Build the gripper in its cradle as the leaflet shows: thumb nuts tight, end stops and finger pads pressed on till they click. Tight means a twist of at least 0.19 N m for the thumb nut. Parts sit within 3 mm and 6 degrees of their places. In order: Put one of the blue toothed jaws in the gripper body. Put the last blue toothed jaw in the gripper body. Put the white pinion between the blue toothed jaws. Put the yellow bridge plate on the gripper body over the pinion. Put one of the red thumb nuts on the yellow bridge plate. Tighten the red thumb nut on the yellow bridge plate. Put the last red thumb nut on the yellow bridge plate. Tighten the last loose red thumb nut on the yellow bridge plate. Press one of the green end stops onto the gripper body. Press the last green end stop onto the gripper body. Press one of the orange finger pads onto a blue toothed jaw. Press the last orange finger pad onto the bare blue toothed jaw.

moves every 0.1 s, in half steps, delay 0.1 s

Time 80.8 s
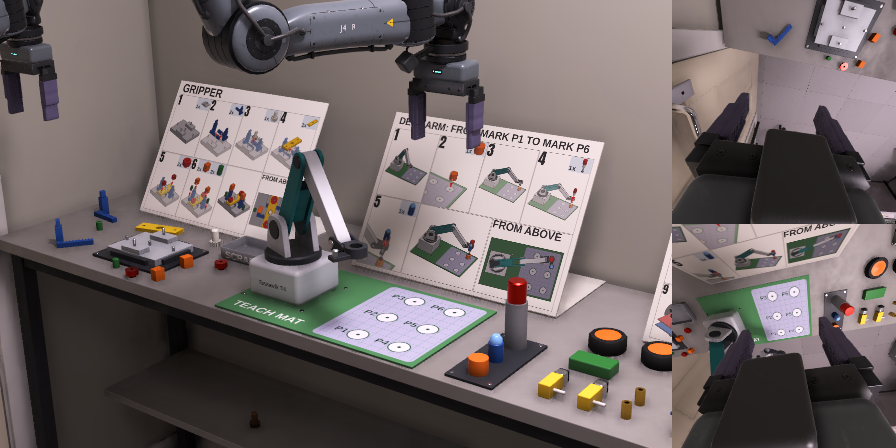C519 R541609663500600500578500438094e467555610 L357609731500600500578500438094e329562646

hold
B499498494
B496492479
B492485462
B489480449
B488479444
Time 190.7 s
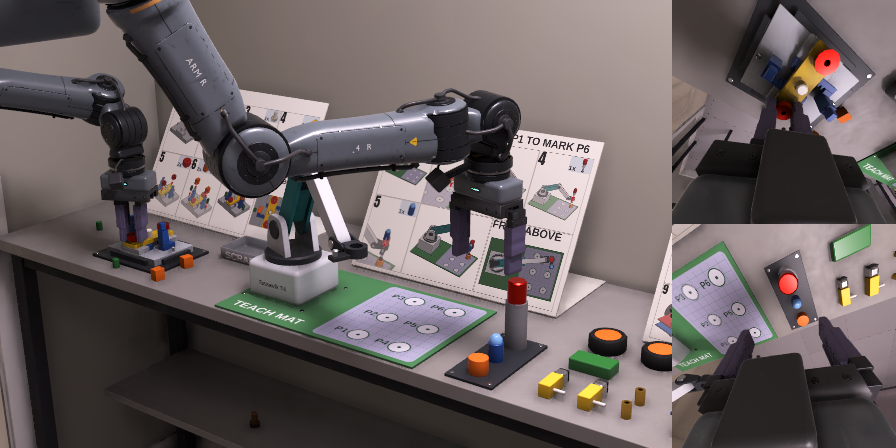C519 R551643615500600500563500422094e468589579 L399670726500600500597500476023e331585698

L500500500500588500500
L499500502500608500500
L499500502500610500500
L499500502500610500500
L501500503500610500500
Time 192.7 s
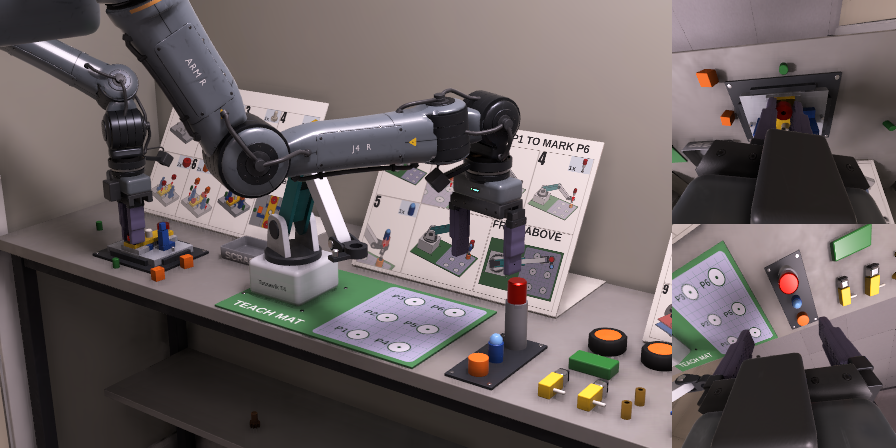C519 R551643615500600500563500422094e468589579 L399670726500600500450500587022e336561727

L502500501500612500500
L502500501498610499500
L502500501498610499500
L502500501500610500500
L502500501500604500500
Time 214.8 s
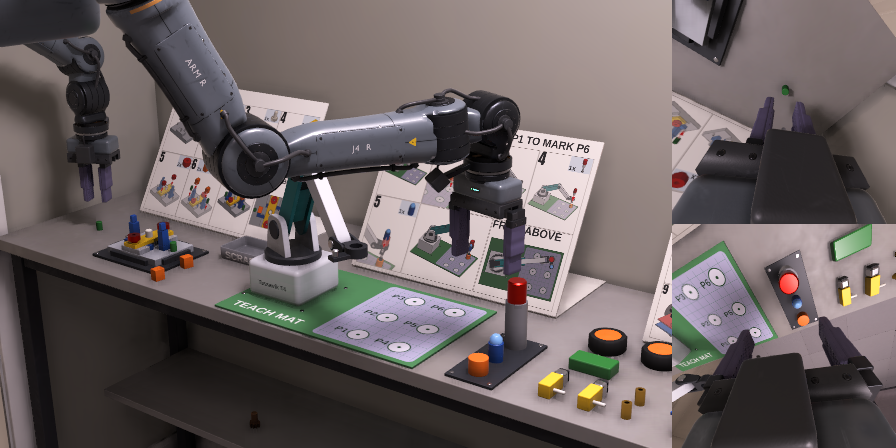C519 R551643615500600500563500422094e468589579 L373664774500600499403500525029e331551732

L499536502
L500526500502500501500
L500516500
hold
hold
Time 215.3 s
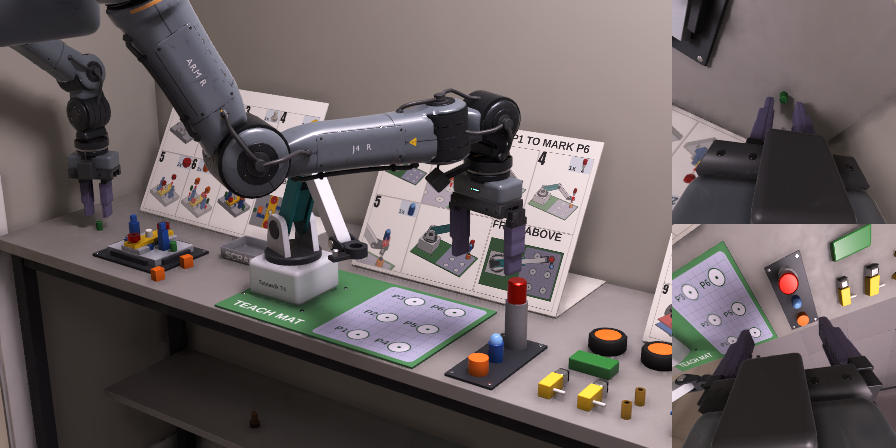C519 R551643615500600500563500422094e468589579 L372673774500600500402500521029e336556730

hold
L501514503
L501530503501502498500
L504532500
L501526498
hold
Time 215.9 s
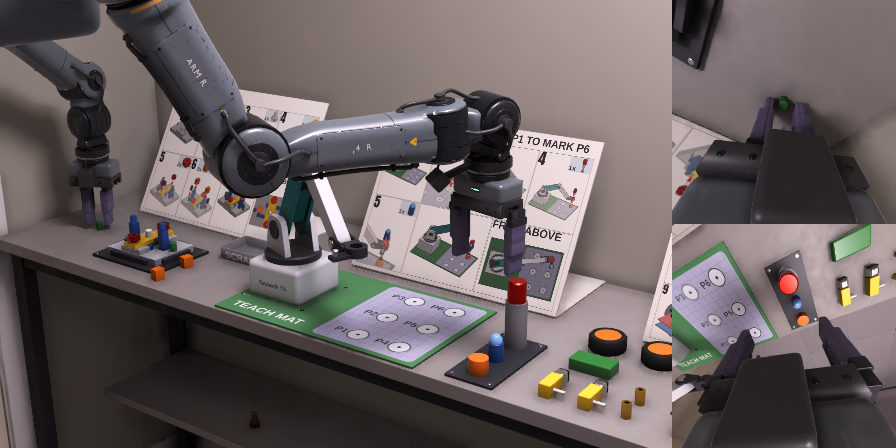C519 R551643615500600500563500422094e468589579 L373678774500600500403500522029e340559729

L499504502
hold
hold
L501500498500500500471
hold
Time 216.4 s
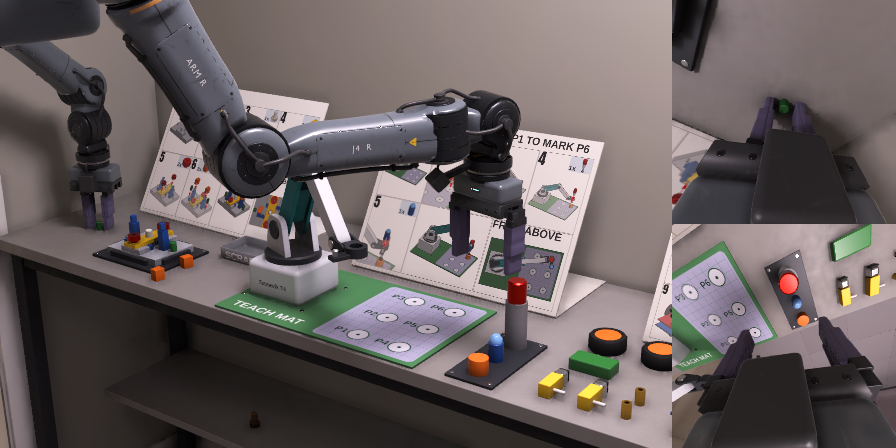C519 R551643615500600500563500422094e468589579 L373680775501600500403501522029e341561729

hold
hold
hold
hold
L500498500
L501486498500498500500
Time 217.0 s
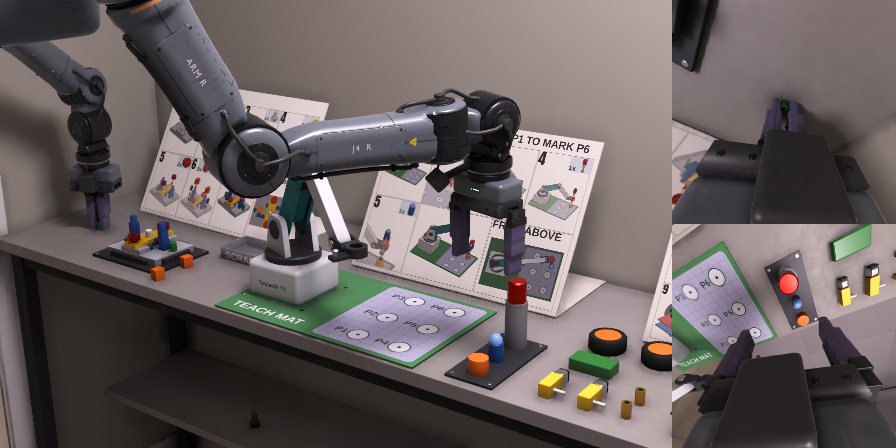C519 R551643615500600500563500422094e468589579 L373680775501600500403500522012e341561729

L503476493500492500500
L511472479500478500500
L522474464500462500500
L531476448500448500500
L538478438500438500500
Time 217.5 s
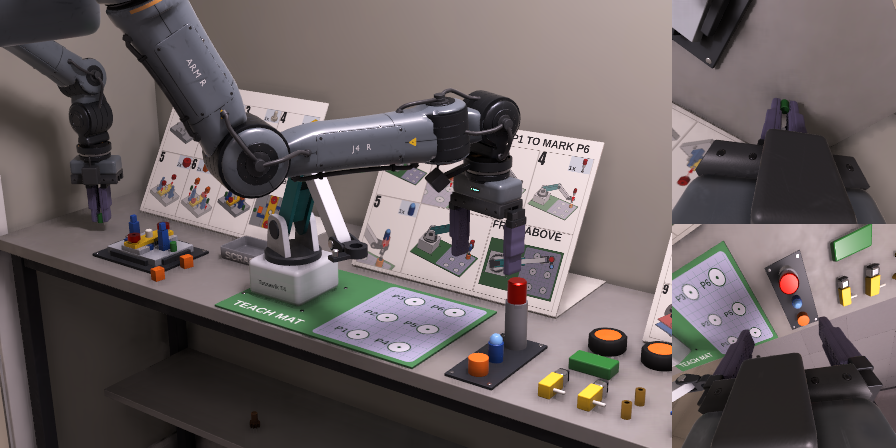C519 R551643615500600500563500422094e468589579 L374675771500600501401500510012e334558729

L537476433500432500500
L540476432498432499500
L537478435498436499500
L534480441500440500500
L530486450500448500500
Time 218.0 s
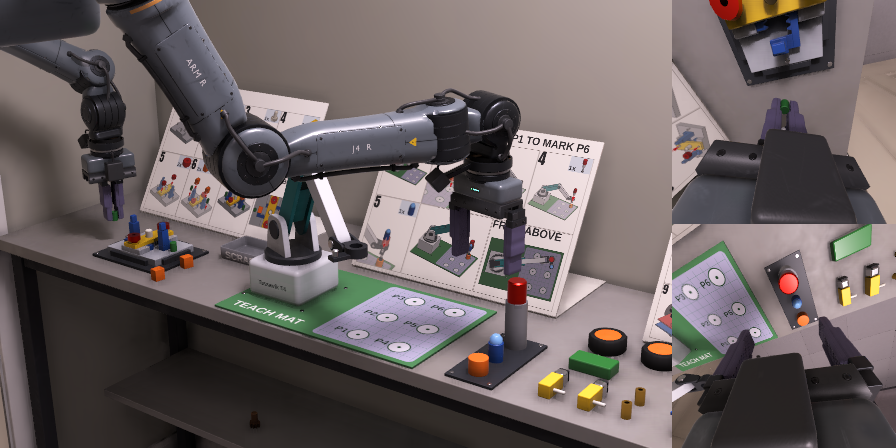C519 R551643615500600500563500422094e468589579 L385668754500600501412501452012e328559726

L524492460500460500500
L515510476500474500500
L507526488498486499500
L503530493498494499500
L501522498
